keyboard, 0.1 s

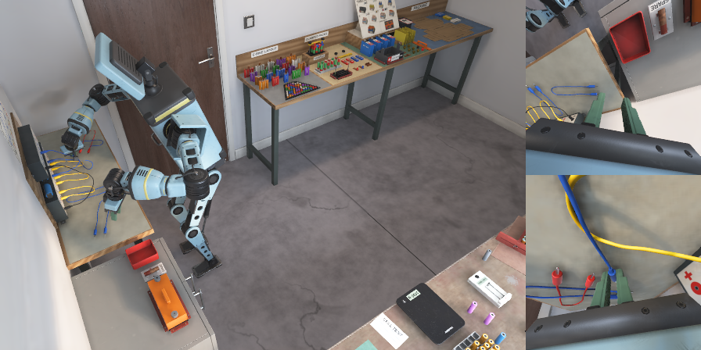R -1126 1417 1733, -38 82 42, -75 0 -67, 12. L -629 1200 1068, -26 97 3, -11 0 -99, 30. Base. Camera 1432, -1 68 73, 100 2 0

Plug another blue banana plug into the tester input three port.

R> r7 x11
